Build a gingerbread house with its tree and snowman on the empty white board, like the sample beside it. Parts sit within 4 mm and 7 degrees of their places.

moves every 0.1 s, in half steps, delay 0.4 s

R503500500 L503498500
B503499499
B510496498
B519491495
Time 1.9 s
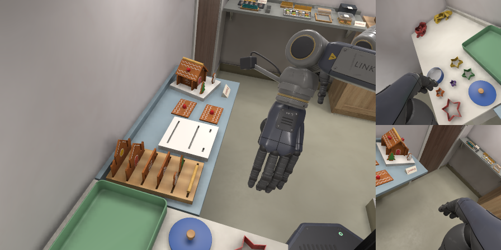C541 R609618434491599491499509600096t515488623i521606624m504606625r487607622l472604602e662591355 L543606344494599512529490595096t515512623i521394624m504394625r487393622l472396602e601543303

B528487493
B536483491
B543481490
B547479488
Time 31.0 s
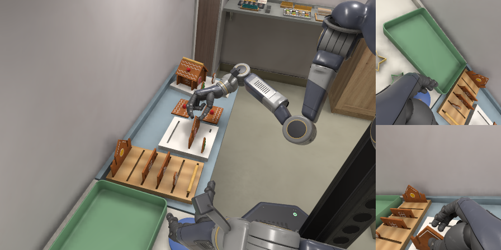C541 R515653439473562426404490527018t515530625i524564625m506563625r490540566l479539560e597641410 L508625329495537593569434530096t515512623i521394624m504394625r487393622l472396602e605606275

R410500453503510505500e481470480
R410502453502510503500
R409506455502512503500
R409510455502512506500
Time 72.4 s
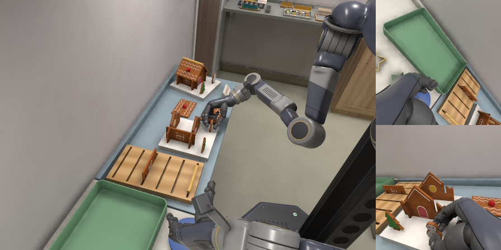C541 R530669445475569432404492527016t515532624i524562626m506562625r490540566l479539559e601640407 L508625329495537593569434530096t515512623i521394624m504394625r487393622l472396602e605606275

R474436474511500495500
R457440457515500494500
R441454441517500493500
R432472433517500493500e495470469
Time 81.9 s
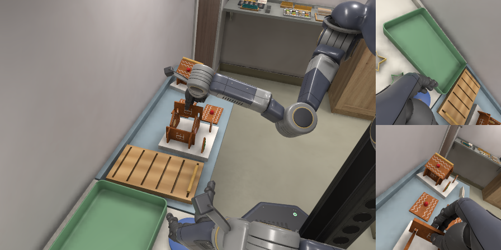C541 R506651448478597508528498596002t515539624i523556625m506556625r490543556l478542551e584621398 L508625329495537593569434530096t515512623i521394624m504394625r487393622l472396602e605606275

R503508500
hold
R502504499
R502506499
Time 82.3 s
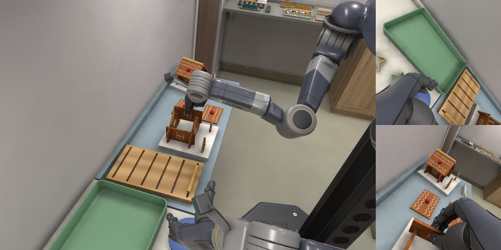C541 R506656448478597508528498596002t515539624i523556625m506556625r490543556l478542551e585623399 L508625329495537593569434530096t515512623i521394624m504394625r487393622l472396602e605606275

R502510499
R503516500
R504520502
hold
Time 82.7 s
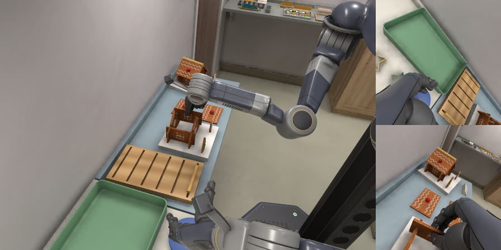C541 R506657448478597508528498596002t515539624i523556625m506556625r490543556l478542551e585624399 L508625329495537593569434530096t515512623i521394624m504394625r487393622l472396602e605606275

R504510502e499496498
Rt498509497i499494498
R506508501
R506506501
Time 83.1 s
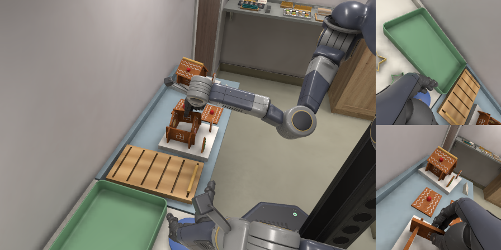C541 R506659448477597509528498596001t516540624i523556625m506556625r490543556l478542551e586625400 L508625329495537593569434530096t515512623i521394624m504394625r487393622l472396602e605606275

R506500501
R506492501
R507484500501502504500
R507478500503504510500
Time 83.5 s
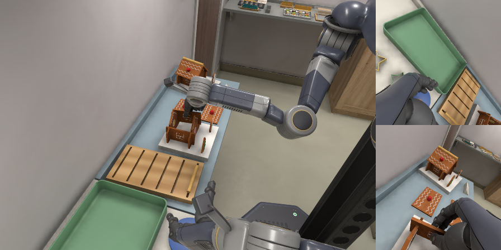C541 R506659448477597509528498596001t516540624i523556625m506556625r490543556l478542551e586624399 L508625329495537593569434530096t515512623i521394624m504394625r487393622l472396602e605606275

R508482501504504512500
R508488501503502510500
R506492501500502507500
hold
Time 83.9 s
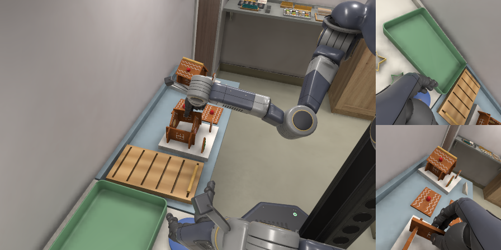C541 R506658447477597509529498596002t515539624i523556625m506556625r490543556l478542551e586624399 L508625329495537593568434530096t515512623i521394624m504394625r487393622l472396602e605606275

R503500500500500500500
hold
hold
R502498503
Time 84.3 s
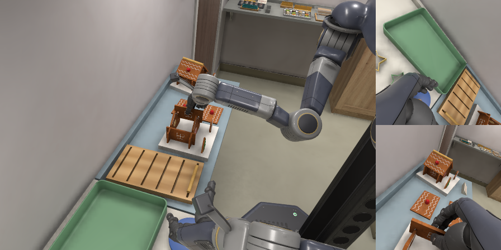C541 R507655447470595511531499595002t515539624i523555625m506556625r490543556l478542551e589626398 L508625329495537593569434530096t515512623i521394624m504394625r487393622l472396602e605606275

R501502504500502500500
R501506504500504500500
R500510503502504499500
R500508503
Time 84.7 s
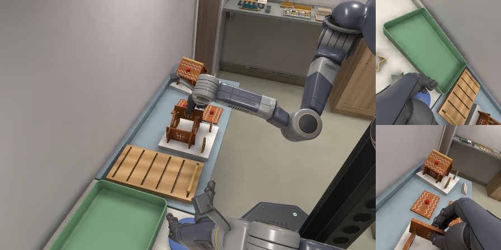C541 R507655447470595511531499595002t515539624i523555625m506556625r490543556l478542551e589626398 L508625329495537593569434530096t515512623i521394624m504394625r487393622l472396602e605606275

R501506502
R502504499
R502504499
R503508500
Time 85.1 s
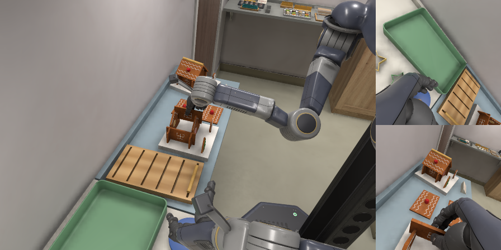C541 R507656448470595512533498594002t515539624i523555625m506556625r490543556l478542551e588626399 L508625329495537593569434530096t515512623i521394624m504394625r487393622l472396602e605606275

R503512500
R501514502
R502512503
R502506503
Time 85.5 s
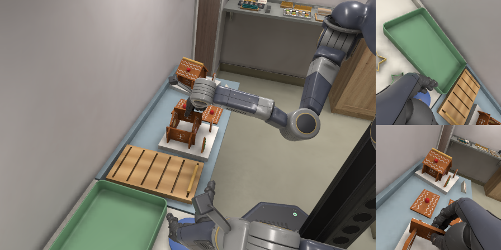C541 R507658447470595513533498594002t515539624i523555625m506556625r490543556l478542551e589626399 L508625329495537593569434530096t515512623i521394624m504394625r487393622l472396602e605606275

hold
hold
R503504500
R503510500498500501500
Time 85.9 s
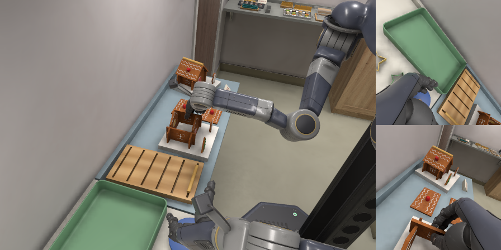C541 R507661447470595513533498594002t515539624i523555625m506556625r490543556l478542551e589627400 L508625329495537593569434530096t515512623i521394624m504394625r487393622l472396602e605606275

R501514502
R502516503e502500499
R502516503
R503512500500500503500
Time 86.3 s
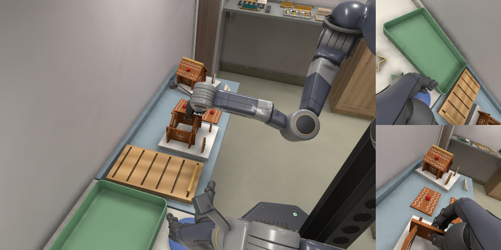C541 R507661447470595512533498594002t515539624i523555625m506556625r490543556l478542551e589628400 L508625329495537593569434530096t515512623i521394624m504394625r487393622l472396602e605606275

hold
R503502500
hold
hold
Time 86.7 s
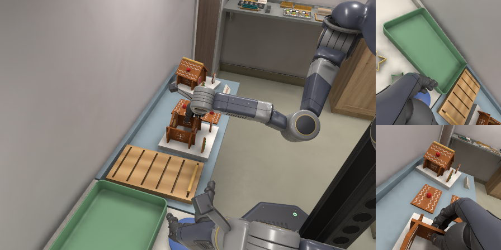C541 R506665447470595512533499594002t515539624i523555625m506556625r490543555l478542551e590628400 L508625329495537593569434530096t515512623i521394624m504394625r487393622l472396602e605606275

Rt500505499i500498499m500497499
Rt499500500i500499500m500499500
Rt500499500i500502500m500502500
Rt500497500i500503500m500503500
Rt500497500i500504500m500504500
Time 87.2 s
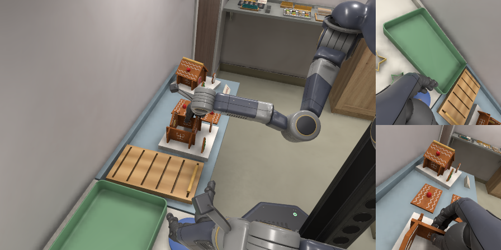C541 R507665447469594512533499594002t515539624i523555625m506556625r490543555l478542551e590629400 L508625329495537593569434530096t515512623i521394624m504394625r487393622l472396602e605606275

Rt500497500m500504500
hold
hold
hold
hold
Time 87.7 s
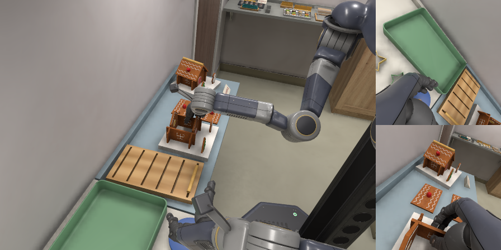C541 R507665447469594512533499594009t514535624i524559625m506560626r490543555l478542551e590629400 L508625329495537593569434530096t515512623i521394624m504394625r487393622l472396602e605606275

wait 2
R500492500
R501478502
R503462510t500499500i500501500r500498502l500499502
R502450520501502502500r500499503l500499503
R502446533t501498500i500501500r500498507l501498506
R500450542500500503500l500500504
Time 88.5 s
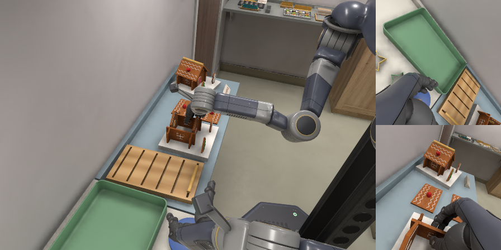C541 R507665447469594511533499594012t514534624i524560625m506562626r490543555l478542551e590628400 L508625329495537593569434530096t515512623i521394624m504394625r487393622l472396602e605606275

R501466536500500503500i500501500r500499503l500500502
R502484523502500503500r500500502l500500502e492494499
R501494512r500500502
Rr500500502
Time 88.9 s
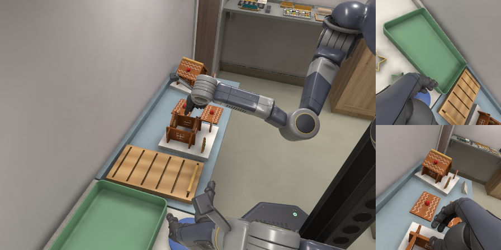C541 R506655451469594512534499594013t515533624i524561625m506562626r490541559l478540554e588626399 L508625329495537593569434530096t515512623i521394624m504394625r487393622l472396602e605606275

Rr500500502l501500501
Rr500500502
Rl500500501
hold
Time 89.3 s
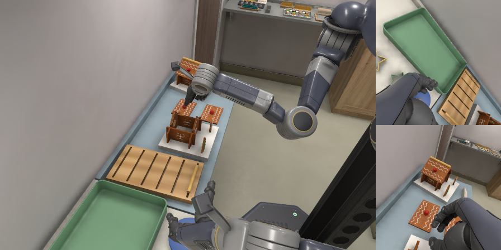C541 R506650456467594513533499594015t515532624i524562625m506562626r490540564l478540557e586625399 L508625329495537593569434530096t515512623i521394624m504394625r487393622l472396602e605607275

Rt500499500i500502501m500499499l500499501
Rt499490502i499513503m499493494
Rt500474502i497528502m499482476
Rt500466500i493536498m500483461
Rt501468497i494529496m501491463
Rt500479496i495516496m501500476
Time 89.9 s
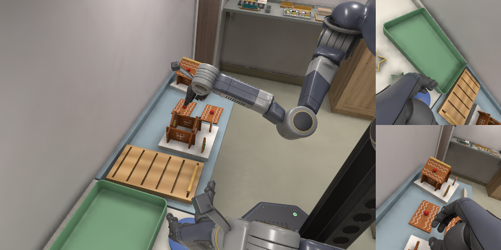C541 R506650456467593513534499594016t515531624i524564626m506561625r490540566l478539559e586625399 L508625329495537593569434530096t515512623i521394624m504394625r487393622l472396602e605606275

Rm500501489
Rt500496499m500500495
Rm500500498
hold
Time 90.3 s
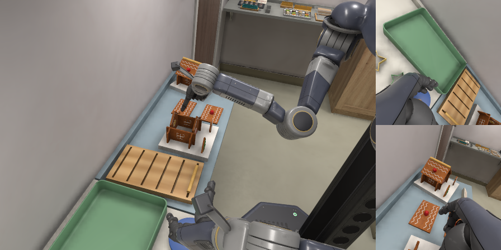C541 R506650456467593513534499594063t515494625i517603625m506543582r490540566l478539560e586625399 L508625329495537593569434530096t515512623i521394624m504394625r487393622l472396602e605606275

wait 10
R502498503t500512502i500492501
R503496505t500517502i500488501
R501496509t500515501
R500496514500500503500t500510499i500495498
